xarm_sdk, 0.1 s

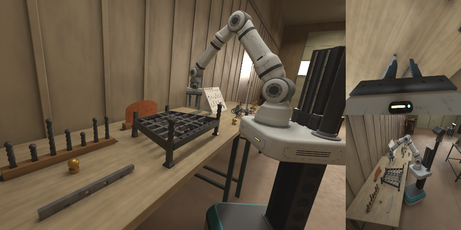R 398 -376 111, 0 0 -100, 100 -5 0, 34. Base. Camera 547 759 329, -1 -97 -26, -100 -1 7
arm.set_servo_cartesian([398.1, -375.5, 111.1, -179.8, -0.3, 87.4])
arm.set_gripper_position(260)
base.move(0.0, 0.0, 0.0)

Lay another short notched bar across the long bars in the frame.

arm.set_servo_cartesian([380.8, -435.0, 100.9, -179.7, 0.2, 76.4])
